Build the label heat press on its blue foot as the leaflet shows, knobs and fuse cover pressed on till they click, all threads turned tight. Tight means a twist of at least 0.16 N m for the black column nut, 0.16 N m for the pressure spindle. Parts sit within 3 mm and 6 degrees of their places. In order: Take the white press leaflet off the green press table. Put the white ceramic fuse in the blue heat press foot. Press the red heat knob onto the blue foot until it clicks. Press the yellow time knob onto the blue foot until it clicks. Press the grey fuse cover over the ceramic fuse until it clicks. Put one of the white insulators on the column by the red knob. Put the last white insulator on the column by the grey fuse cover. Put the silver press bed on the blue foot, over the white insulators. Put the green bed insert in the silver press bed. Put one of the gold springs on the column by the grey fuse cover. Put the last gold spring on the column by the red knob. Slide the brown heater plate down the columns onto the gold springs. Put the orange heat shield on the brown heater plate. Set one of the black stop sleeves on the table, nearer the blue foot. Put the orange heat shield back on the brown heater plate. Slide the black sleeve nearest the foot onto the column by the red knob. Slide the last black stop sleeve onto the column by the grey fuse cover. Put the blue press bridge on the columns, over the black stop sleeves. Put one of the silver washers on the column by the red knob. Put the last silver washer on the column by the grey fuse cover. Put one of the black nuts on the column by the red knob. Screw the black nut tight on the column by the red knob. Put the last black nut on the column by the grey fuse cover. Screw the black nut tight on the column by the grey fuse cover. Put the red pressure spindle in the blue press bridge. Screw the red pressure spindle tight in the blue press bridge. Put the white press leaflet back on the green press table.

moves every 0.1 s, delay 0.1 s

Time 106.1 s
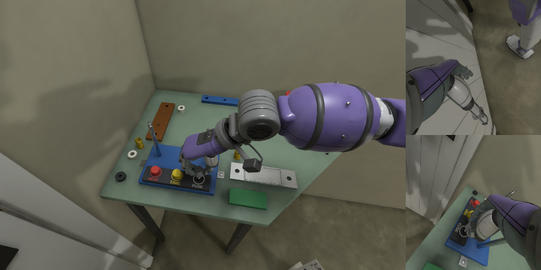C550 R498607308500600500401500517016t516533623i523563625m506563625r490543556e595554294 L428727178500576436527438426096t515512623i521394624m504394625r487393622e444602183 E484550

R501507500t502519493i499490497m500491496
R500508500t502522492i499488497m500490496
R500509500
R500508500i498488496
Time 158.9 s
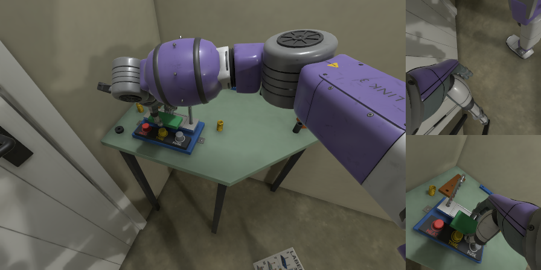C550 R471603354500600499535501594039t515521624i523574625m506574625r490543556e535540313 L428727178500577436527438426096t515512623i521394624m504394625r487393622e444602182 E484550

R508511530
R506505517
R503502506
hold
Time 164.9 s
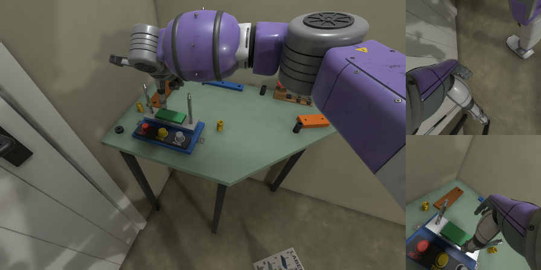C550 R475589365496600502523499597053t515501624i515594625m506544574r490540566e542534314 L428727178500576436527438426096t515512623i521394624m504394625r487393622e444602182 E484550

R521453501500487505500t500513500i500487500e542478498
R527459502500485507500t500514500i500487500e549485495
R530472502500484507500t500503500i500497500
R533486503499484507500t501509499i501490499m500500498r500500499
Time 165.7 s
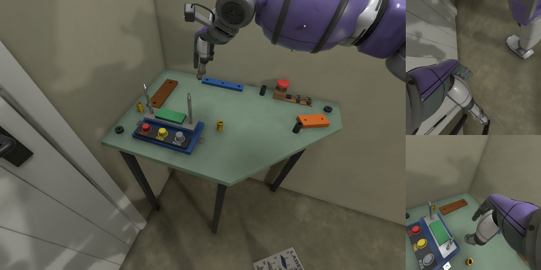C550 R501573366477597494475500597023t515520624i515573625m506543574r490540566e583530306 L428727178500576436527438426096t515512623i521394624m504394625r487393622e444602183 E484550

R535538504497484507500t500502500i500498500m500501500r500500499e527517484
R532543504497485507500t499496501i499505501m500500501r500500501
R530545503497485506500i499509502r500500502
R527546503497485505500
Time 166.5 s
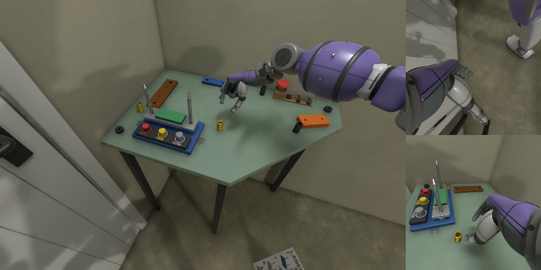C550 R522606368467591476439500580023t514520625i515573626m506543574r490540566e591547299 L428727178500576436527438426096t515512623i521394624m504394625r487393622e444602183 E484550

R503510500
hold
R500500500
hold
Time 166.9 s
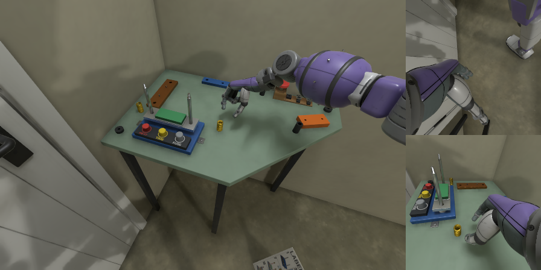C550 R523610368467591473436500577023t515520625i515573626m506543574r490540566e589551300 L428727178500576436527438426096t515512623i521394624m504394625r487393622e444602183 E484550

R493503494
R479508482e504499498
R476513479500499500500e502500499
R486514488
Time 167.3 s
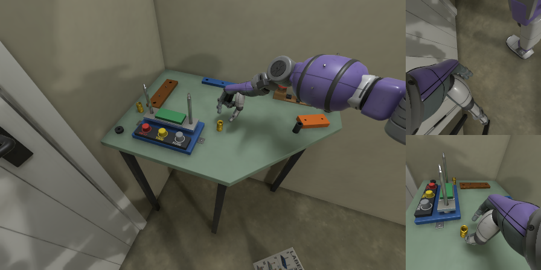C550 R518612363468591473436500577023t515520625i515573626m506543574r490540566e589551299 L428727178500576436527438426096t515512623i521394624m504394625r487393622e444602183 E484550

R496515497
R500516500
R500512500
R500507500
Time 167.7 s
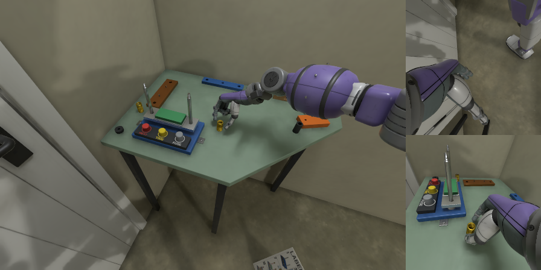C550 R516619362468591473435500576023t515520625i515573626m506543574r490540566e588553299 L428727178500576436527438426096t515512623i521394624m504394625r487393622e444602182 E484550

hold
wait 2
Rt501507500i500493500
Rt500512500i500489500
Rt501506499i501494499r500500499
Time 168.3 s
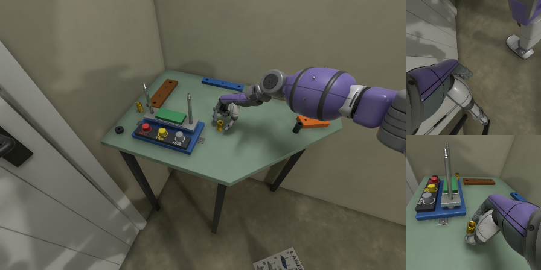C550 R516620362468591473435500576021t515521625i515572626m506543574r490540566e588554299 L428727178500576436527438426096t515512623i521394624m504394625r487393622e444602182 E484550

Rt500501500i500497500r500500499
Rt500503500i500498500r499500500
Rt500507498i500492498m500500499r500500499
Rt500501500i500497500m500500501r500500501
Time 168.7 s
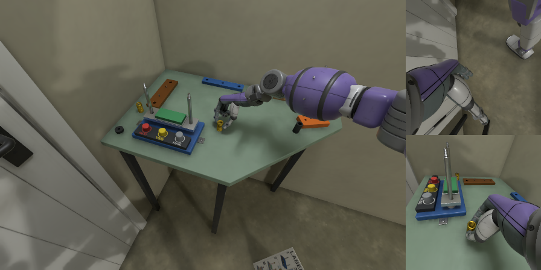C550 R516620362468591473435500576011t515528624i515564626m506543574r490540565e588554299 L428727178500576436527438426096t515512623i521394624m504394625r487393622e444602182 E484550

Rt500503499i500496499m499500500
Rt501511497i502489497m500500498r500500499
Rt502519495i503483494m500500497r500500497
Rt502520494i503482493m500500497
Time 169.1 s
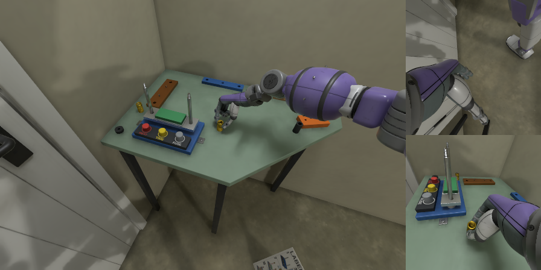C550 R516620362468591473435500576008t515530624i515562625m506543574r490540566e588554299 L428727178500576436527438426096t515512623i521394624m504394625r487393622e444602182 E484550

Ri503481493m500500497r500500497
Rt502517495i503483494m500500497r500500497
Rt501515495i502485495m500500497
Rt501513496i502487496m500500497r500500497
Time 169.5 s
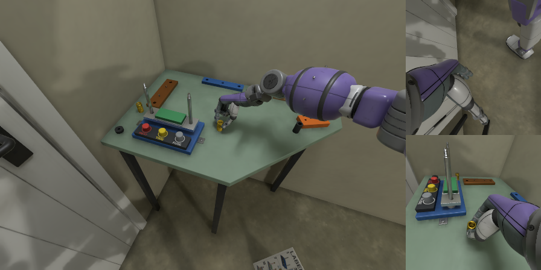C550 R516620362468591473435500576006t515531624i516561625m506544570r490540562e588554299 L428727178500576436527438426096t515512623i521394624m504394625r487393622e444602182 E484550

R499493500t501511497i502489497m500500497
R498482500t501509497i502490497m500500497r500501497
R495468499t500508498i501491497m500500497
R490457499t500506499i500493498r500501498
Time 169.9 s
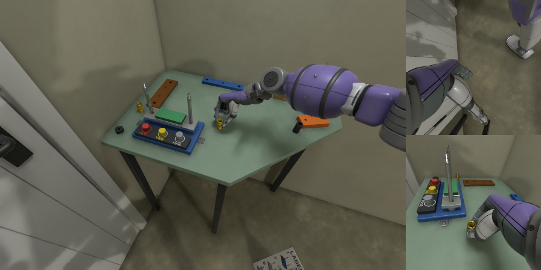C550 R516616362468591473435500576007t515531624i516562626m506544566r490541559e589553299 L428727178500576436527438426096t515512623i521394624m504394625r487393622e444602182 E484550

R486452498t501507498i501492498m500501498r500501499
R483451498t501509498r500501499e501476505
R480450498t501508498r500501499
R479453497t500507498i500493498
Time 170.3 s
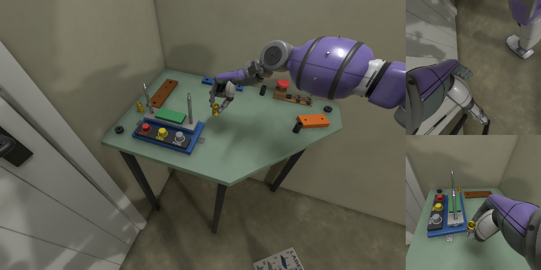C550 R509594361468591473436500577008t515531624i516562626m506545563r490542556e590542301 L428727178500576436527438426096t515512623i521394624m504394625r487393622e444602183 E484550

R476454496t500505498i500494498m500500501r500500501
R474458496t500504499i500495499m500500502r500500502
R474467497m500499502
R477480498t501509498i501492498e487488508
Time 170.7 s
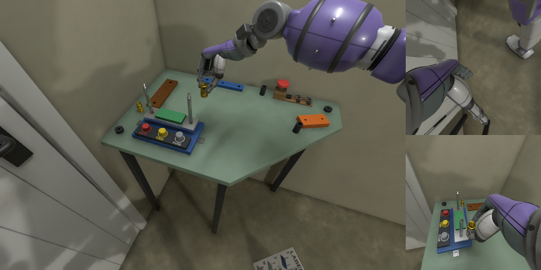C550 R500577359468591473436500576008t515530624i515562625m506545564r490542557e587536304 L428727178500576436527438426096t515512623i521394624m504394625r487393622e444602183 E484550

R482492498t501511497i502489496
R486501498t501509498i502491497m500501499r500500499
R491505499t500508499i501493498
Rt501510498i501491498
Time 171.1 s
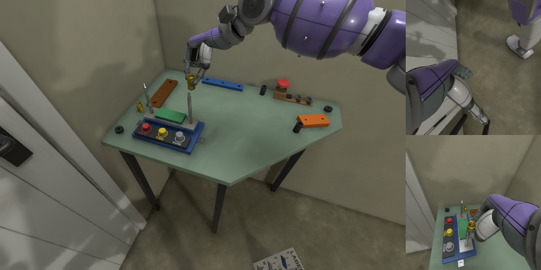C550 R492572358468591473435500576007t515530624i516561625m506544565r490543558e582533307 L428727178500576436527438426096t515512623i521394624m504394625r487393622e444602182 E484550

R499501500t501511497i501490497m500500499
Rt501508498i501492498r500500499
Rt501506498i501493498r499500500
R500501500t500504499i500495499m500499502r500500502
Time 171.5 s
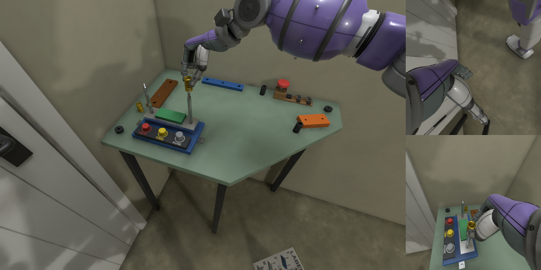C550 R491573358468591473435500576007t515531624i515562626m506545564r490543557e581533307 L428727178500576436527438426096t515512623i521394624m504394625r487393622e444602182 E484550

R500504501499501501500t500503499i501496499m500499504r500499503
R500508501i501497499m500499505r501499504
R500510500t500502499m500500504r500499503
R500511500i500498499m500500503r500499503
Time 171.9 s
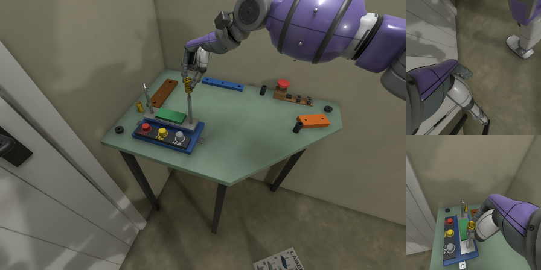C550 R491575359467590472436500577008t515530624i516562626m507544567r490542560e581535307 L428727178500576436527438426096t515512623i521394624m504394625r487393622e444602182 E484550

R500512500t500504499i500496499m500500502
R500512500t501509498i501492498
R500511500t501514497i502487496m500500498r500501498
R500516500t502518495i503483494m500500497r500500497
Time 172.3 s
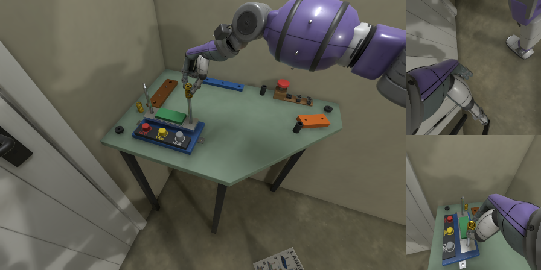C550 R491580358467590472436500577007t515531624i516562626m507543570r490541562e581537307 L428727178500576436527438426096t515512623i521394624m504394625r487393622e444602182 E484550

R500527500t501515496i502484495m500500497r500500497
R500534500t501511497i502487496m500500497r500501497
R500535500t501508498i501491497m500500497r500501497e496513499
R500534500t500506498i501493498e495512500
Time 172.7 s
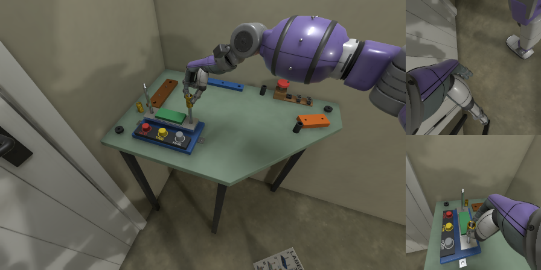C550 R491590359467590472436500577006t515531624i516561626m507544567r490541559e580542307 L428727178500576436527438426096t515512623i521394624m504394625r487393622e444602182 E484550

R500536500t500505499i500495499m500501499e495515499
R500530500t500504499i500496499m500501501r500500502e495515499
R500520500500500500500t500503499m500500503r500500503e496510499
R500511500i500496499m500500504r500499504e497505500
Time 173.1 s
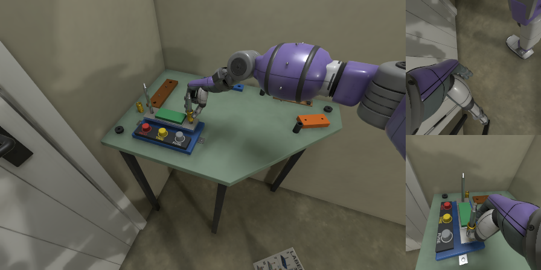C550 R491605359467590472436500577008t515530624i515562626m507544565r490542557e578548306 L428727178500576436527438426096t515512623i521394624m504394625r487393622e444602182 E484550

Rt500503499i500497499m500500504r500499503
R500501500r500499503
Rt501506499i501494499r500500501
Rt501509498i501491498m500500499r500501499
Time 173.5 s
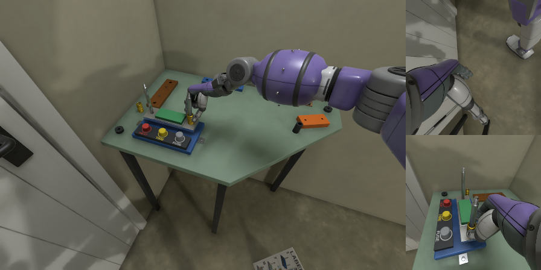C550 R491607359467590472436500577008t515530624i515562626m507544569r490541562e578549306 L428727178500576436527438426096t515512623i521394624m504394625r487393622e444602183 E484550

Rt501504499i501496499m500500499r500500499
Rt500499500i500501500m500499500
Rt500498500i500502500m500500501r500499501
Rt500498500i500502500
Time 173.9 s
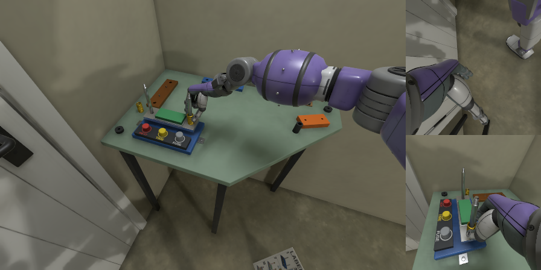C550 R491608359467590472436500577008t515530624i516562626m507544569r490541561e578549306 L428727178500576436527438426096t515512623i521394624m504394625r487393622e444602183 E484550

Rt500498500i500503500
Rt500497500i500503500
Rt500492500i500509500m500500501r500500501
Rt500493500m499500502r500500503
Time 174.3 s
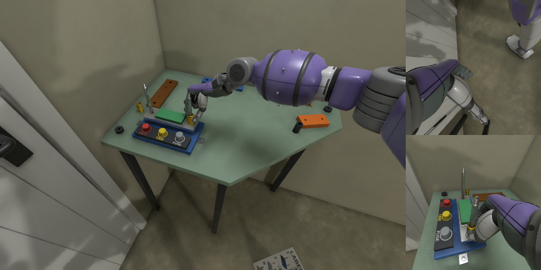C550 R491608359467590472436500577014t515526624i516566626m507544570r490540562e578549306 L428727178500576436527438426096t515512623i521394624m504394625r487393622e444602183 E484550

Rr500500503
Rm500500503
Rm500500502r500500501
Rm500500502r500500501
hold
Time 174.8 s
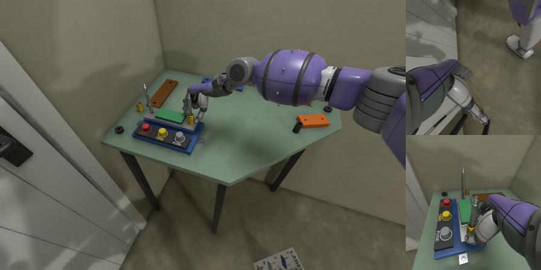C550 R491608359467590472436500577024t515520624i516573626m506544574r490540566e578549306 L428727178500576436527438426096t515512623i521394624m504394625r487393622e444602183 E484550

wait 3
R500495500
R500485500
R502481502
R504485504
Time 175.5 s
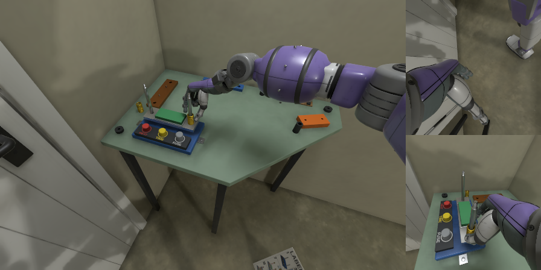C550 R491603359467590472436500577024t515520624i516573626m506544574r490540566e579547306 L428727178500576436527438426096t515512623i521394624m504394625r487393622e444602183 E484550

R511488510
R520486518
R529482523
R537479524
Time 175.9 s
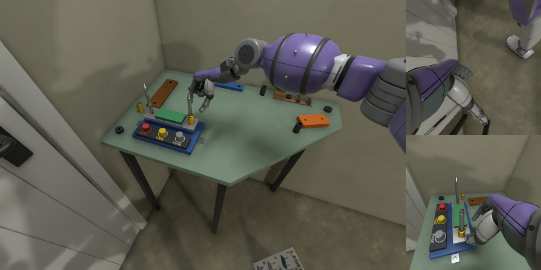C550 R497598364467590472436500577024t515520624i516573626m506544574r490540566e580546306 L428727178500576436527438426096t515512623i521394624m504394625r487393622e444602183 E484550

R536480517
R529485507e513492495
R521491497e515492494
R514496490
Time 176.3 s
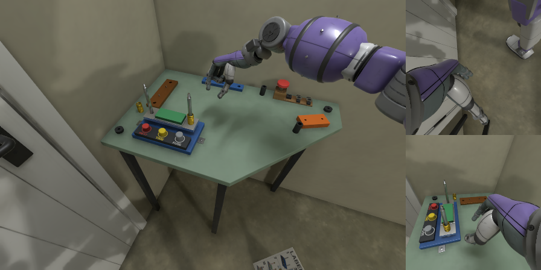C550 R511590370467590472436500577024t515520624i516573626m506544574r490540566e584543305 L428727178500576436527438426096t515512623i521394624m504394625r487393622e444602183 E484550

R507502484
R502510478
R499511479
R499506489
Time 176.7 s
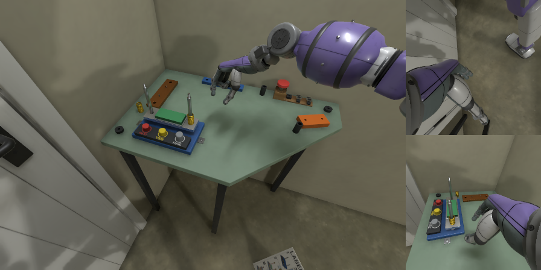C550 R513592362467590472436500577024t515520624i516573626m506544574r490540566e591542301 L428727178500576436527438426096t515512623i521394624m504394625r487393622e444602183 E484550

hold
hold
R500500500 B504502502
B513506507
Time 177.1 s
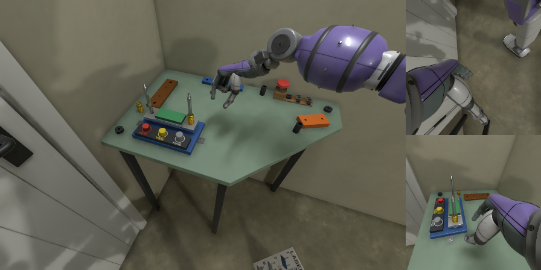C550 R513593361467590472436500577024t515520624i516573626m506544574r490540566e592543299 L428727178500576436527438426096t515512623i521394624m504394625r487393622e444602183 E484550

B525511514
B538517520
B548521525
B554524529
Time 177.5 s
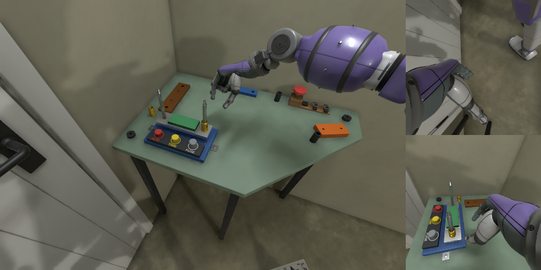C550 R513593361467590472436500577024t515520624i516573626m506544574r490540566e595543297 L428727178500577436528438426096t515512623i521394624m504394625r487393622e445602181 E484550

B555525531
B553525529
B548523526
B538518521
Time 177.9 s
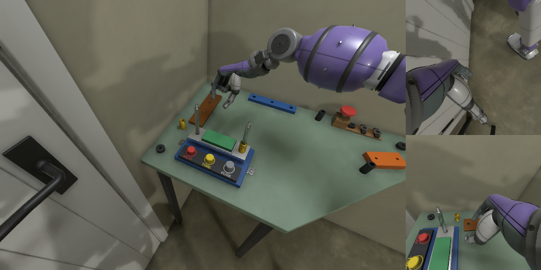C550 R513593361467590472436501577024t515520624i516573626m506544574r490540566e595543296 L428727177500576435527438426096t515512623i521394624m504394625r487393622e446602180 E484550

B528512516
B514506508
hold
hold
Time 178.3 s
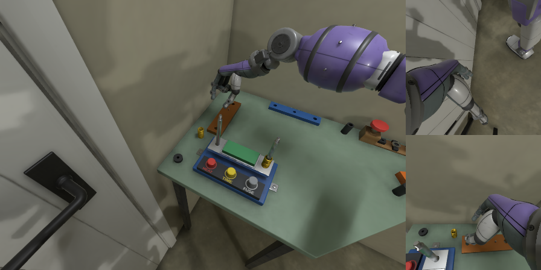C550 R513593361467590472436501577024t515520624i516573626m506544574r490540566e593543299 L428727177500576435527438427096t515512623i521394624m504394625r487393622e444602182 E485550

hold
hold
hold
hold
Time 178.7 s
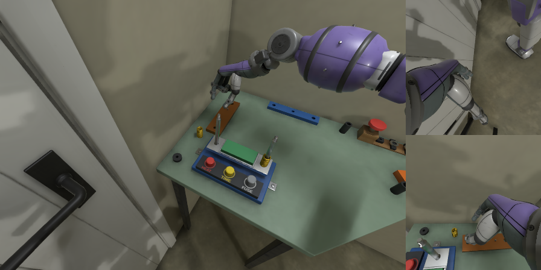C550 R513593361467590472436500577024t515520624i516573626m506544574r490540566e592543299 L428727178500576436527438426096t515512623i521394624m504394625r487393622e444602182 E484550

hold
E498500
E480500
E453500
E429500
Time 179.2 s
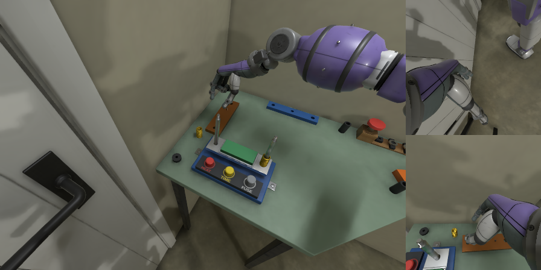C550 R508593361468590471433500574024t515520624i516573626m506544574r490540566e590543303 L430727175502576436530438428096t515512623i521394624m504394625r487393622e446602180 E482550

E423500
E440500
hold
hold
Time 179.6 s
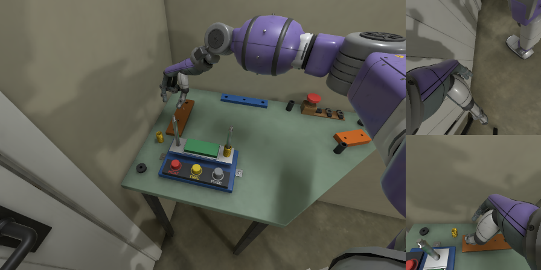C550 R470593358478590463415500552024t515520624i516573626m506544574r490540566e565543325 L448727157520576439550438439096t515512623i521394624m504394625r487393622e462602167 E466550

hold
hold
hold
hold
R495507498500498500500
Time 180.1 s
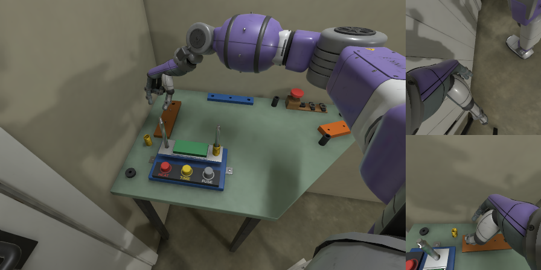C550 R466593357479590462413500550024t515520624i516573626m506544574r490540566e562543327 L451727156522576440551438441096t515512623i521394624m504394625r487393622e464602166 E464550

R491516496501496500500
R488526494501495500500
R488532494501496500500
R490532495500496500500
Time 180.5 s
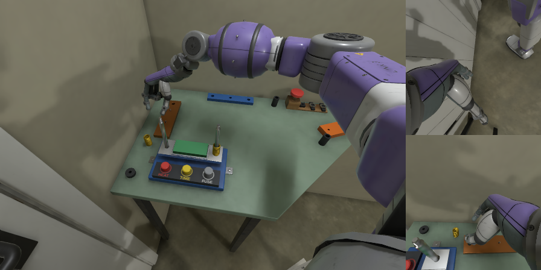C550 R463599356480590462411500546024t515520624i516573626m506544574r490540566e558546328 L451727156522576440551438441096t515512623i521394624m504394625r487393622e464602166 E464550

R492526497501497500500
R496514498501498500500
hold
R500500500
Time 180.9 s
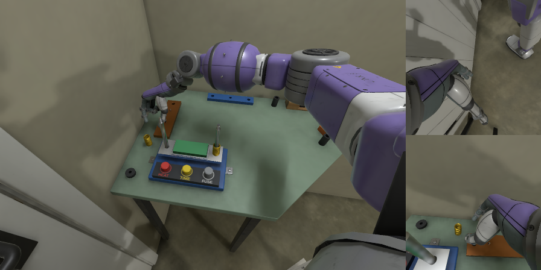C550 R460610354482591461409500541024t515520624i516573626m506544574r490540566e553552327 L451727156522576439551438441096t515512623i521394624m504394625r487393622e464602166 E464550

hold
R498501497
R490506484
R483512471e495500501
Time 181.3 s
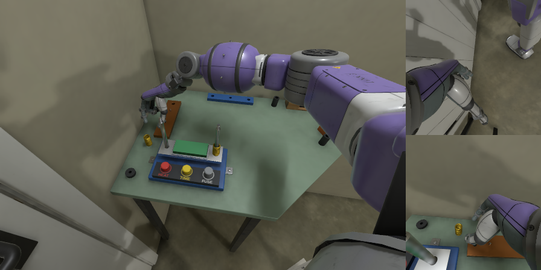C550 R458611351482591462409500541024t515520624i516573626m506544574r490540566e553552327 L450727156522576439551438441096t515512623i521394624m504394625r487393622e464602166 E464550

R486515477
R495514492
R500516499
R501514500
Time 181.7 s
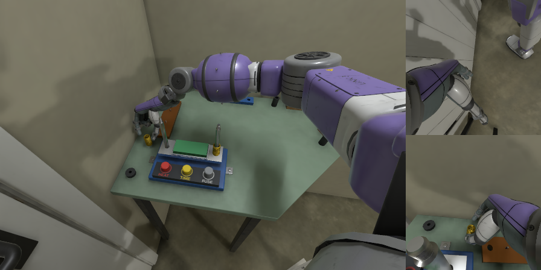C550 R455616346482591462409500541024t515520624i516573626m506544574r490540566e551553327 L451727156522576440551438441096t515512623i521394624m504394625r487393622e464602166 E464550

R500509500
hold
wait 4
R501500500
hold
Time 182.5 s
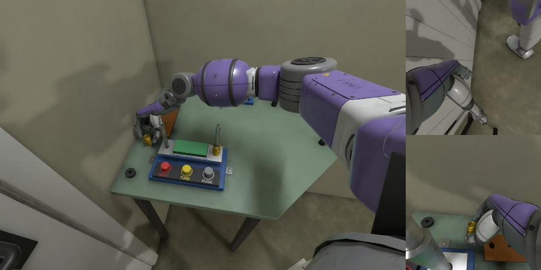C550 R455619345482591462409500541024t515520624i516573626m506544574r490540566e551556326 L451727156522576440551438441096t515512623i521394624m504394625r487393622e464602166 E464550

hold
hold
Rt500506500i499494500
Rt500512500
Ri500493500
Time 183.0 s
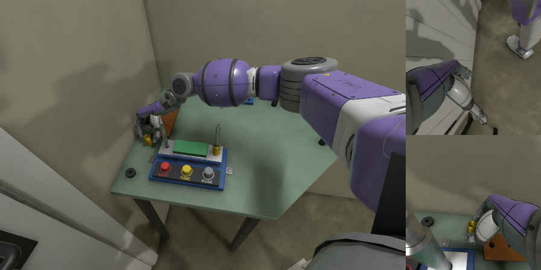C550 R455619345482591462409500541016t515525625i515569626m506544574r490540566e551556326 L451727156522576440551438441096t515512623i521394624m504394625r487393622e464602166 E464550

Rt500504500i500493500
Rt500501499i500495499
Rt500507498i501489497m500500499r500500499
Rt502516495i503484494m500500497r500500497
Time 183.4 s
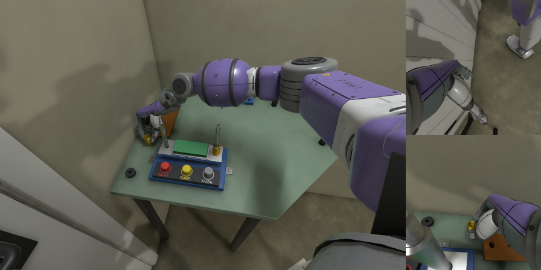C550 R455619345482591462409500541009t515530624i515564626m506544574r490540566e551556326 L451727156522576440551438441096t515512623i521394624m504394625r487393622e464602166 E464550

Rt502520493i503481493
Rm500500497r500500497
Rt502519494m500500497r500500497
Rm500500497
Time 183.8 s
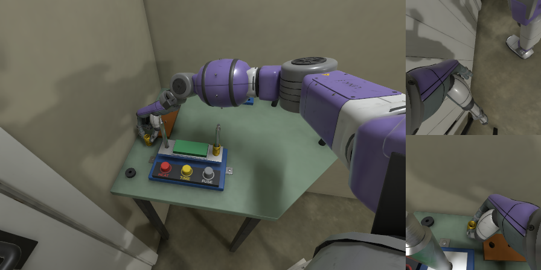C550 R455619345482591462409500541006t515532624i515562625m506544570r490540562e551556326 L451727156522576440551438441096t515512623i521394624m504394625r487393622e464602166 E464550

R501492499m500500497r500500497
R502479499500499500500
R504465498500497500500m500500497r500501497
R507455496500496500500
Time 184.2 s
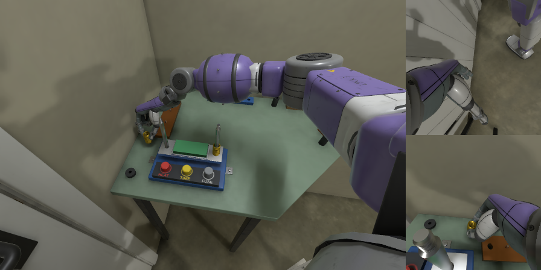C550 R456614345483591462408500540006t515532624i515562625m506544567r490540559e552554327 L451727156522576440551438441096t515512623i521394624m504394625r487393622e464602166 E464550

R509450494499496500500i503483494m500500497r500501498e514476504
R511450493499495500500e514475503
R512449492500495500500
R513449492500495500500t502517494m500501498r500501499
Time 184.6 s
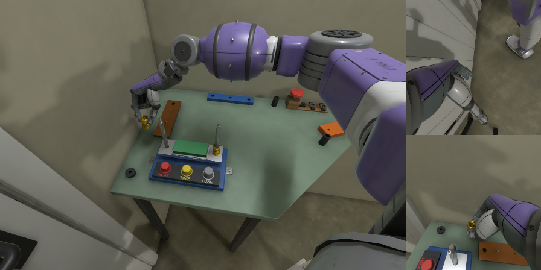C550 R460593342485591460406500534006t515532624i516562625m507544564r490542557e558544328 L451727156522576440551438441096t515512623i521394624m504394625r487393622e464602166 E464550

R514450491499495499500
R515453490499494499500
R516459489500494500500
R516470489500494500500
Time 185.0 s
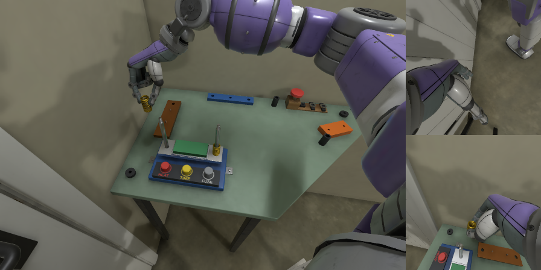C550 R466572338489591460404500527007t516532624i516562625m507545562r490543556e564537328 L451727156522576440551438441096t515512623i521394624m504394625r487393622e464602166 E464550

R514485491499494500500
R511497494499495500500
R508510495499496500500e506500498
R507520495500496500500
